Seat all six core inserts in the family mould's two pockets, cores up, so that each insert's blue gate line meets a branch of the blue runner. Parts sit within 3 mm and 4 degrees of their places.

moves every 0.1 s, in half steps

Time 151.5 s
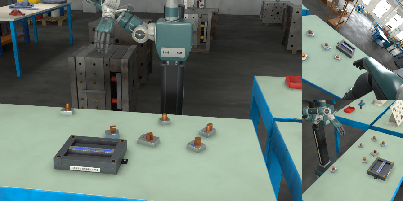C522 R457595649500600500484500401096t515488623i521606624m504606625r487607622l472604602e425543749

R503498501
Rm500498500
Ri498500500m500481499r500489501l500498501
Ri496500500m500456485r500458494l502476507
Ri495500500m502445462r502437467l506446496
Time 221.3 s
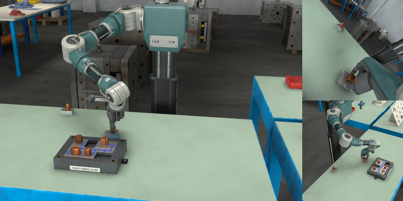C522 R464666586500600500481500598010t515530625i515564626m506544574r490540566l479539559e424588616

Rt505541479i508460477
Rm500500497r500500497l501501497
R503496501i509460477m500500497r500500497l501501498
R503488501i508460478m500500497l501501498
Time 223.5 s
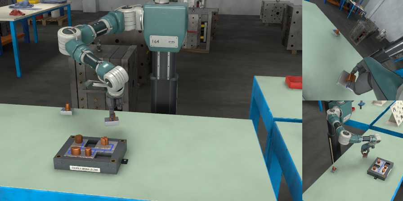C522 R464650585500600500486500599008t516532624i516564625m507545562r490543556l478541551e420578617

R500446470504552499500e496478499
R500458458503570497500e493492505
R498480454503578497500e494504506
R498494454502580495500e490508512
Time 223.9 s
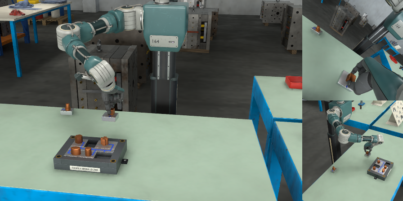C522 R464642577503600502530497595008t516532624i516564625m507545562r490543556l478541551e419576617

R499496456501582496500e485510516
R499496456501582496500e482518521
R500496453499582496500
R500498453498582494500
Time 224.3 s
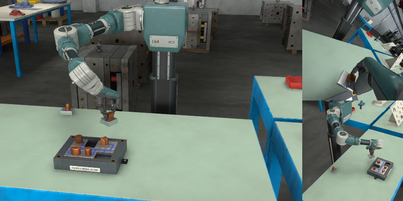C522 R463642567507600501577494563008t516532624i516564625m507545562r490543556l478541551e416579621

R501498455496582495500
R499498456496582495500e472502534
R501496455497582497500
R501496455495582498500
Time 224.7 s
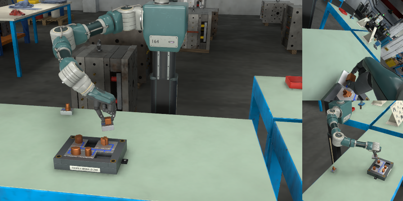C522 R463642557509599495599491510008t516532624i516564625m507545562r490543556l478541551e410580628

R503496454495582498500
R501496455493582498500e479488529
R501496455493580498500e483476519
R503496461491572499500
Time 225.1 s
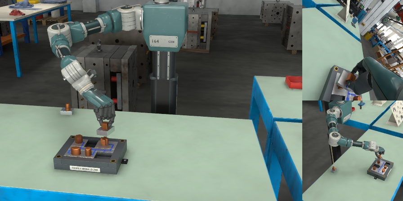C522 R462643547506599489588489455008t516532624i516564625m507545562r490543556l478541551e406577634

R505494466494562500500
R504494471494556502500
R504494471494554502500e505486490
R507494472494552500500e509520490
